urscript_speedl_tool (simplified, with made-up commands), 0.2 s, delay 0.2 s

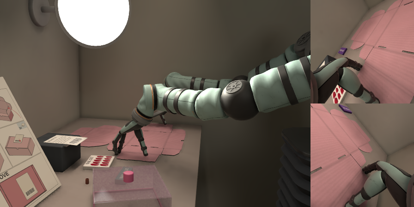R 1 324 1324, 10 100 -1, -99 10 8, 81, tips 13 -11 103, 18 89 104, 3 90 105. L -68 323 932, 9 100 -4, 91 -10 -41, 81, tips 13 10 103, 18 -89 104, 3 -89 106. Base. Camera 1120, 0 17 98, 100 -3 0

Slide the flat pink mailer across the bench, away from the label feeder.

right: speedl(in_tool([0.022, -0.071, 0.007, 0.00, 0.00, 0.00]), a=5)
right: rq_move(0)
right: set_thumb([0.000, 0.000, 0.000])
right: set_index([0.000, 0.000, 0.000])
right: set_middle([0.000, 0.000, 0.000])
left: speedl(in_tool([0.003, 0.072, 0.007, -0.02, 0.02, 0.00]), a=5)
left: rq_move(0)
left: set_thumb([0.000, 0.000, 0.000])
left: set_index([0.000, 0.000, 0.000])
left: set_middle([0.000, 0.000, 0.000])
set_base([0.000, 0.000, 0.00])
